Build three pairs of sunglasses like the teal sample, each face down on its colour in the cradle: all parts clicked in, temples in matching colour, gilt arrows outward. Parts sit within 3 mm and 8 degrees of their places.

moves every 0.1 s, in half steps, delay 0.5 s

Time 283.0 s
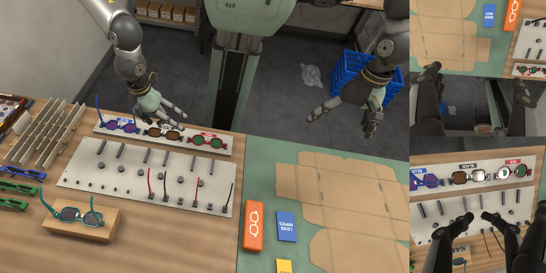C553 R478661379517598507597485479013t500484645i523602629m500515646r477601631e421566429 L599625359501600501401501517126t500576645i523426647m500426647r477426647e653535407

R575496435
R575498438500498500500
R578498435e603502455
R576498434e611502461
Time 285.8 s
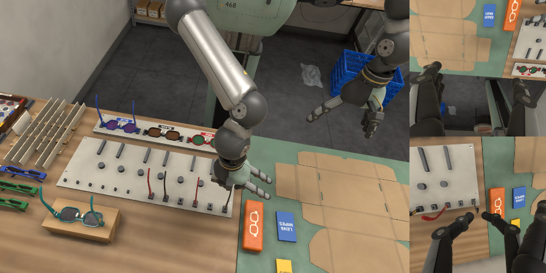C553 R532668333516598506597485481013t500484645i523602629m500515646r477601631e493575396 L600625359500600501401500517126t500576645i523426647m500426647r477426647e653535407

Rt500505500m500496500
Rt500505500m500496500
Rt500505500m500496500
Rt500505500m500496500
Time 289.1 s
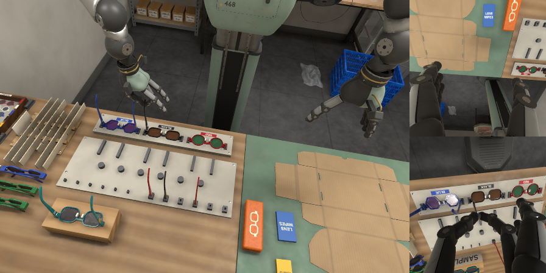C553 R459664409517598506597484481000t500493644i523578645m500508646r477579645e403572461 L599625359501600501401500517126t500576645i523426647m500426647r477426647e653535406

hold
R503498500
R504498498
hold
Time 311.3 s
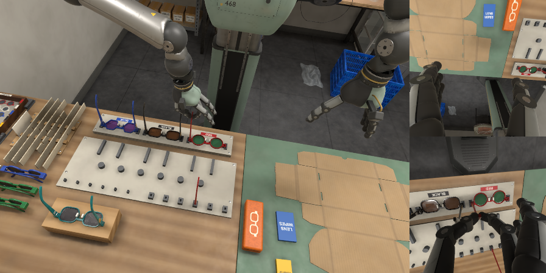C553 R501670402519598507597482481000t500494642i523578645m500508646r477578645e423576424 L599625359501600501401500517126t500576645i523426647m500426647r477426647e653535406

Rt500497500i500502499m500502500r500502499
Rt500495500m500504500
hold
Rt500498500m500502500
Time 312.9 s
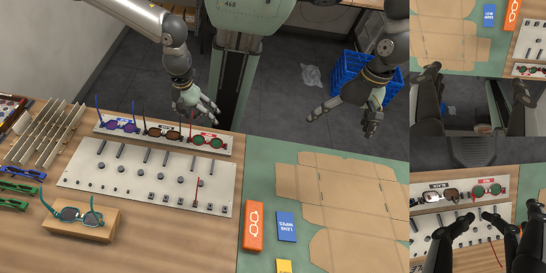C553 R501662391519598507597483481012t500485644i523594636m500515646r477595635e426571422 L599625359501600501401500517126t500576645i523426647m500426647r477426647e653535406

R510502400
R511502403499502502500e586498456
R511502406
R508502414i500502498
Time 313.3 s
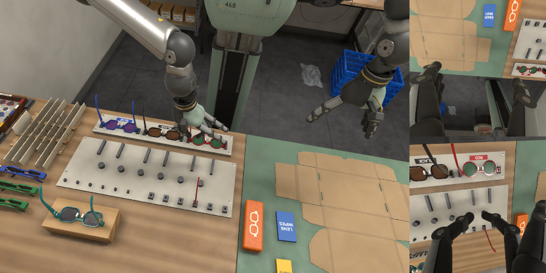C553 R504663365518598507597484481013t500484645i523601630m500515646r477602630e439570412 L600625358501600501401500517126t500576645i523426647m500426647r477426647e653535407

R505512440
R502516467
R498510487
hold
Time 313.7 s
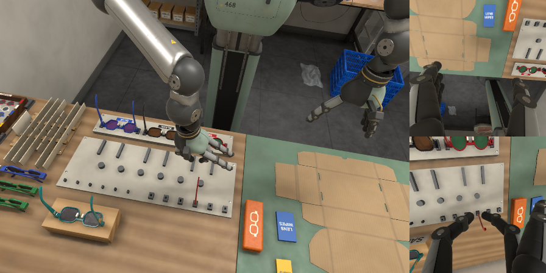C553 R507663346517598508597485481013t500484645i523601631m500515646r477603629e457570402 L599625358501600501401500517126t500576645i523426647m500426647r477426647e653535407

R497500503499500502500
hold
hold
hold
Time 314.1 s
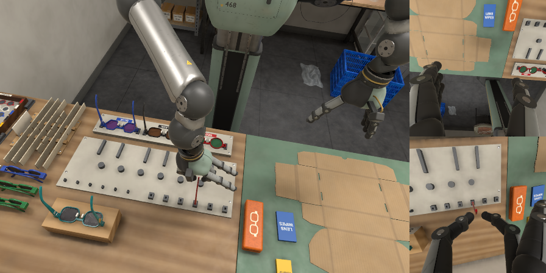C553 R508666337517598507597485481013t500484645i523601631m500515646r477603629e468573399 L600625358500600501401500517126t500576645i523426647m500426647r477426647e653535407

hold
hold
hold
R498498506
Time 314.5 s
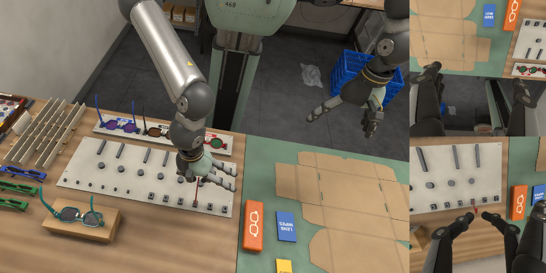C553 R508666336516598507597485481013t500484645i523601631m500515646r477603629e468573399 L600625359500600501401500517126t500576645i523426647m500426647r477426647e653535407

hold
R496498505
hold
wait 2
R499508504
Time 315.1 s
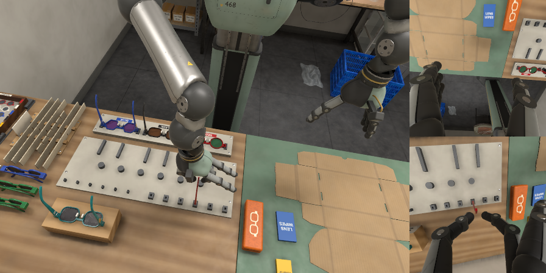C553 R508666337516598507597485481013t500484645i523601631m500515646r477603629e468573399 L600625359500600501401500517126t500576645i523426647m500426647r477426647e653535407

R499516504498500499500
R499520504
R497518503t500501500i500502498m500499500
R499510502t500504500m500495500
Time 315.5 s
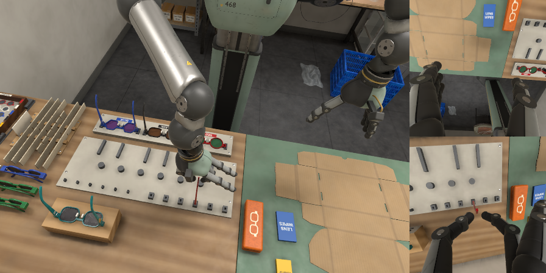C553 R507666337516598507597485481013t500484645i523601631m500515646r477603629e468573399 L600625359500600501401500517126t500576645i523426647m500426647r477426647e653535407

R500502503
R499500504t500504500i500502498m500495500
Rt500504500m500495500
Rt500504500m500495500
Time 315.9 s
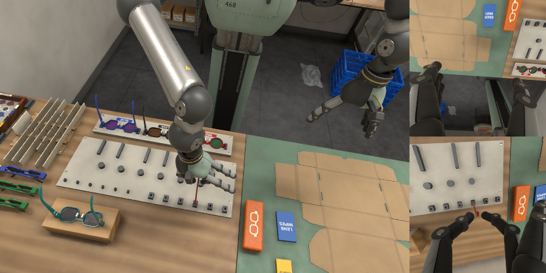C553 R507671337517598506597485481012t500484645i523601631m500514646r477603629e467575399 L600625358500600501401500517126t500576645i523426647m500426647r477426647e653535407

Rt500504500m500495500
Rt500505498i500502498m500492496r500499501
R499496504t500515492i500499500m500476486r500495505
R499482504t500524485i500497503m500464474r500494505
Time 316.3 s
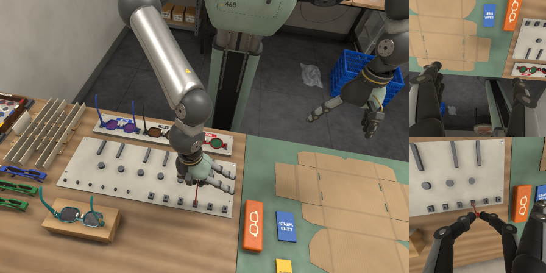C553 R507671337517598506597485481003t500488645i523600631m500509647r477603629e468576399 L600625359500600501401500517126t500576645i523426647m500426647r477426647e653535407

R501466511t500526484i500495504m500462472r500494505
R514462539i500495504m500462472r500494505
R529468568i500494504r500494505
R537480585r500493505e450486518
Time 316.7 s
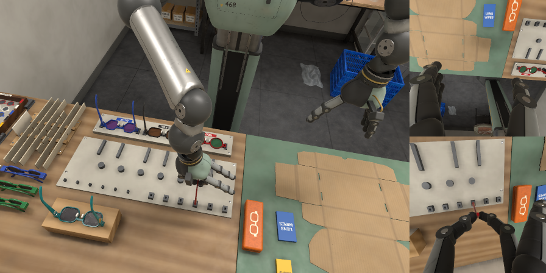C553 R507671337517598506597485481000t500490645i523599632m500507646r477602630e467576399 L600625359500600501401500517126t500576645i523426647m500426647r477426647e653535407

R540492594i500496502
R543498596i500495503
R543498596i500494504r500496502
R542498595i500493504r500495503
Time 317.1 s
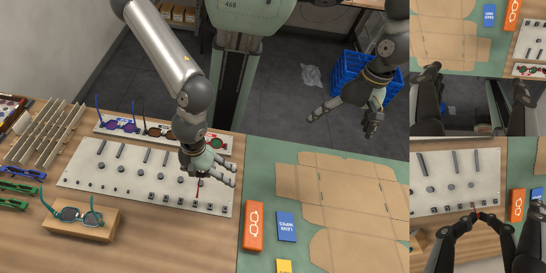C553 R511664344517598506597485481000t500492644i523593637m500506646r477595636e460572401 L600625358500600501401500517126t500576645i523426647m500426647r477426647e653535407

R542498595e495504503
R543498596i500498501r500495503e500498500
R542498592500498500500i500498500e510482498
R537498583e514484496
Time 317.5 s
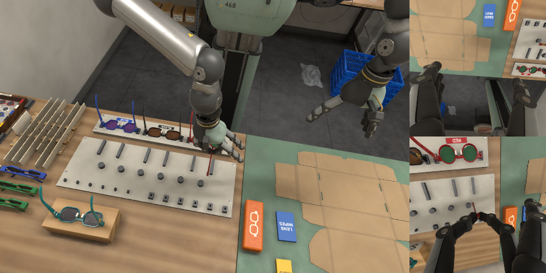C553 R520663365517598506597485481000t500492644i523587641m500506646r477589640e452572404 L600625359500600501401500517126t500576645i523426647m500426647r477426647e653535407

R530500572e514498493
R522508548i500497501e511510494
R510516528
R502512513
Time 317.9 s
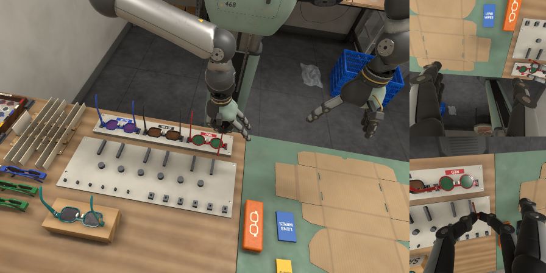C553 R530663385517598506597485481000t500492644i523582644m500506646r477583643e451570405 L600625359501600501401500517126t500576645i523426647m500426647r477426647e653535407

R499502504501500498500
hold
hold
hold
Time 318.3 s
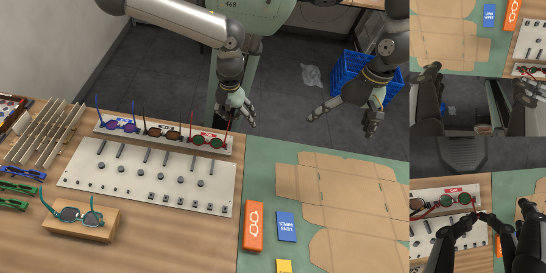C553 R535665397516598506597485482000t500492644i523578644m500506646r477582644e453571404 L600625359500600501401500517126t500576645i523426647m500426647r477426647e653535407

hold
R500498500
hold
hold
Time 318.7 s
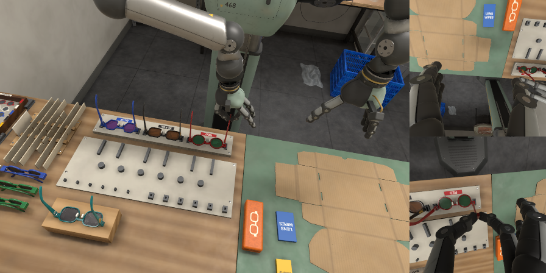C553 R535665397517598507597485481000t500492644i523578645m500506646r477582644e453572404 L600625359500600501401500517126t500576645i523426647m500426647r477426647e653535407

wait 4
R497502500
R497506500
R497510500498502499500
R499510502
R497510503
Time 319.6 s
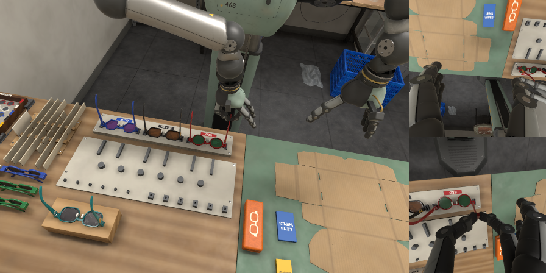C553 R535665396517598507597485481000t500492644i523578645m500506646r477582644e453572403 L600625359500600501401500517126t500576645i523426647m500426647r477426647e653535407

R499510502
R499508502
hold
hold
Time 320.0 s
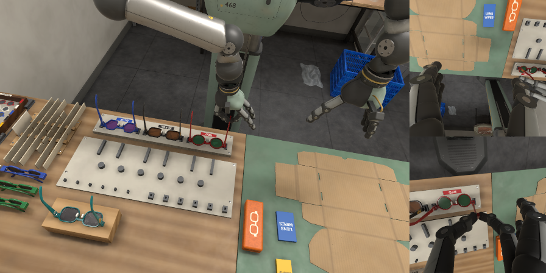C553 R535667396517598506597484481000t500492644i523578645m500506646r477582644e453573404 L600625359500600501401500517126t500576645i523426647m500426647r477426647e653535407

R499504504500502497500
R499510504
R497516503t500524486m500461471
R497520503
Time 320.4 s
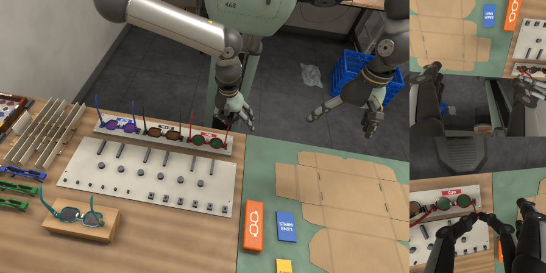C553 R535669396518598506597484481000t500492644i523578645m500506646r477582644e453574403 L600625359500600501401500517126t500576645i523426647m500426647r477426647e653535407

hold
hold
hold
hold
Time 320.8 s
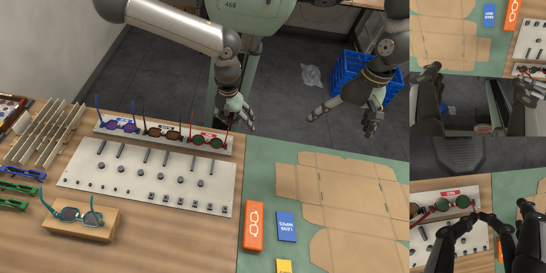C553 R535670396519598506596482480000t500492643i523578645m500507646r477582644e452575404 L600625359500600501401500517126t500576645i523426647m500426647r477426647e653535407

R495506503t500518491m500469481
R495498503502500504500t500506497m500488495
Rt500499500m500499500
R500500503m500500499
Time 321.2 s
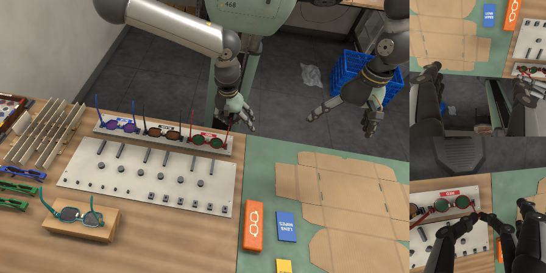C553 R535670396519598506596482480000t500493642i523578645m500507646r477582644e452576404 L600625359500600501401500517126t500576645i523426647m500426647r477426647e653535406

Rm500500499
Rt500500499m500500499
Rt500497500i500502499m500502500r500501499
Rt500495500m500504500
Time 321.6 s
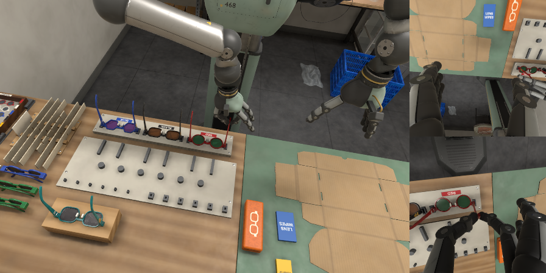C553 R535670396518598506597484480000t500492643i523578645m500508647r477582644e453575403 L600625358501600501401500517126t500576645i523426647m500426647r477426647e653535406

Rt500495500
Rt500497500i500505498m500503500r500505498
Rt500498501i500514493r500511493
R498498499t500498501i500516490m500501500r500512492
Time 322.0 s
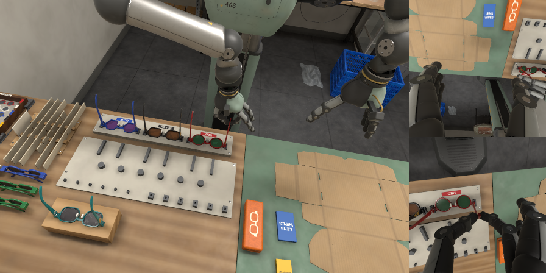C553 R535670396517598507597484480003t500490643i523578644m500511646r477582644e453575403 L600625359500600501401500517126t500576645i523426647m500426647r477426647e653535407

R495494482t500498502i500515490m500501500r500511492
R492488464t500496501i500511492m500503500r500511492
R488474441t500493501i500508494m500506500e503478500
R485460429t500490500m500509500r500506494e506466500
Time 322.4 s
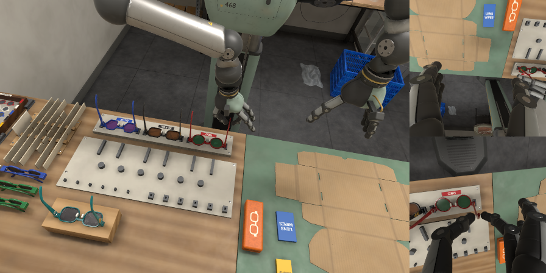C553 R535670396517598507597484480011t500486643i523588640m500514646r477590639e453575403 L600625359500600501401500517126t500576645i523426647m500426647r477426647e653535407

R485442426t500488500m500511500r500504496
R485426426m500509500
R487418427498500499500
R488422431
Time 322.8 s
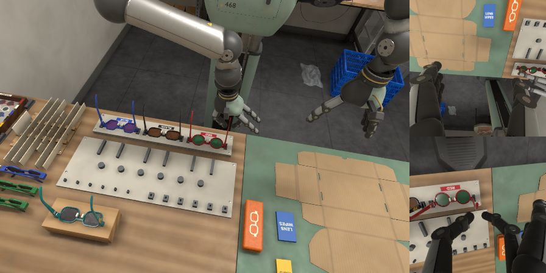C553 R534667388518598507597484480017t500482645i523601631m500517646r477598633e454573403 L600625359500600501401500517126t500576645i523426647m500426647r477426647e653535407

R491440447e521454503
R492460467i500500499e523454504
R493480483e513474503
R498492496i500501499e506494500
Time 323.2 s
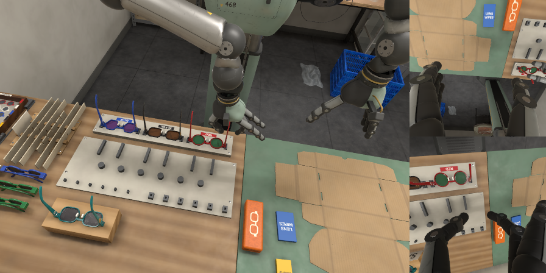C553 R530650369518598506597483480039t500471645i523602630m500528646r477602629e456563404 L600625359500600501401500517126t500576645i523426647m500426647r477426647e653535406

Ri500504496e501500498
Ri500504496
hold
Ri500502498
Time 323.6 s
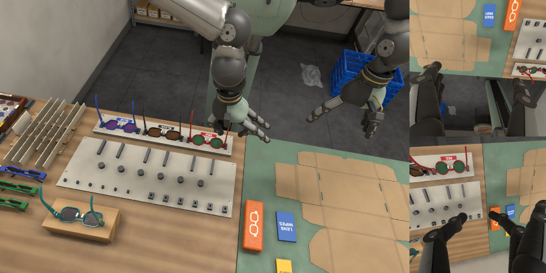C553 R529643362518598506597484480040t500471645i523600631m500528646r477602629e460555404 L600625359500600501401500517126t500576645i523426647m500426647r477426647e653535407

hold
hold
hold
hold
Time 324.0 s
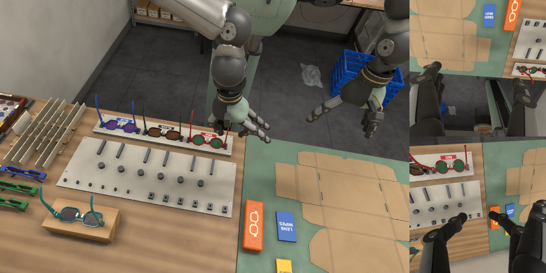C553 R529643362518598506597484480040t500471645i523600632m500528646r477602629e460555404 L600625358501600501401500517126t500576645i523426647m500426647r477426647e653535407

hold
hold
hold
hold
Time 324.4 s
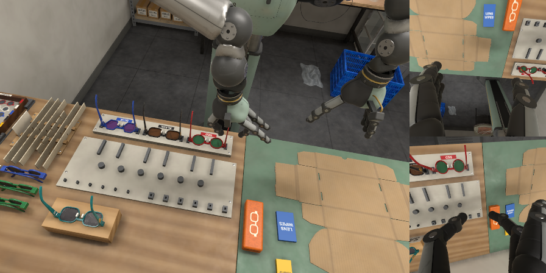C553 R529643362518598506597484480040t500471645i523599632m500528646r477602629e460555404 L600625359500600501401500517126t500576645i523426647m500426647r477426647e653535407

hold
hold
hold
hold
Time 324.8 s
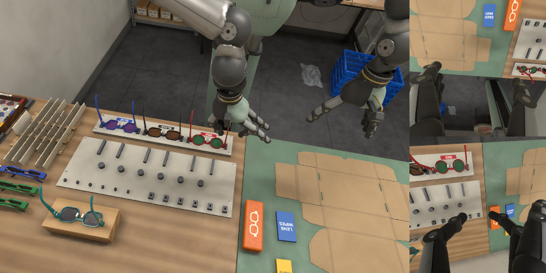C553 R529643362518598506597484480040t500471645i523599632m500528646r477602629e460555404 L600625359500600501401500517126t500576645i523426647m500426647r477426647e653535407

done
